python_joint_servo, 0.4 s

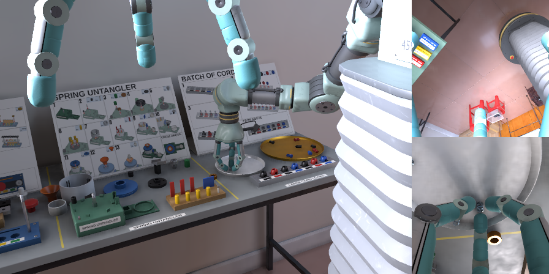R joints -4 40 20 84 78 -115 -50, 312 -570 22, 0 0 -100, 35 94 1, 15, tips 0 -15 147, 13 8 147, -13 8 147. L joints 123 37 -109 80 -105 118 -90, 538 260 497, 0 0 -100, 0 -100 0, 142, tips 0 82 147, 71 -41 147, -71 -41 147. Torso joints 471. Base. Camera 536 581 553, -12 -93 -34, -99 15 -5
right.servo_j([-0.065, 0.704, 0.346, 1.463, 1.356, -2.010, -0.880])
right.gripper.move(0.015)
right.move_thumb(0.000, -0.015, 0.147)
right.move_index(0.013, 0.008, 0.147)
right.move_middle(-0.013, 0.008, 0.147)
left.servo_j([2.139, 0.652, -1.905, 1.398, -1.836, 2.063, -1.574])
left.gripper.move(0.142)
left.move_thumb(0.000, 0.082, 0.147)
left.move_index(0.071, -0.041, 0.147)
left.move_middle(-0.071, -0.041, 0.147)
torso.move(0.471)
base.move(0.000, 0.000, 0.000)

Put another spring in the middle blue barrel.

right.servo_j([-0.065, 0.702, 0.345, 1.461, 1.352, -2.005, -0.882])
right.gripper.move(0.004)
right.move_thumb(0.000, -0.010, 0.147)
right.move_index(0.008, 0.005, 0.147)
right.move_middle(-0.008, 0.005, 0.147)
base.move(0.000, 0.000, 0.001)
